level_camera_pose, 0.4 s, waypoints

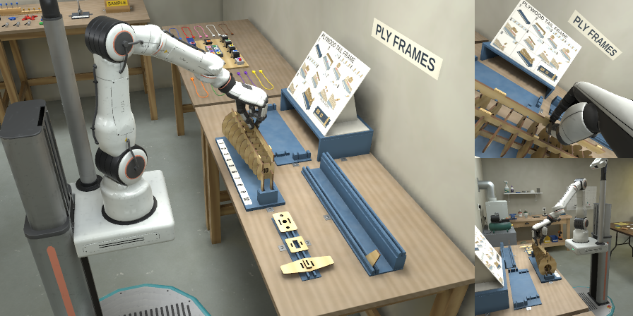R 59 851 1470, 11 99 2, 98 -11 17, 0, tips 21 57 176, 23 77 178, 10 64 90, -14 60 79, -31 60 72. Base. Camera 1051, 0 56 83, 100 0 0
R515713618511599502598489517000t500500500i500500500m500500500r500500500l500500500 B500500500

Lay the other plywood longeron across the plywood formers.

R515715617511599501598489517000t502515495i503486494l501500500
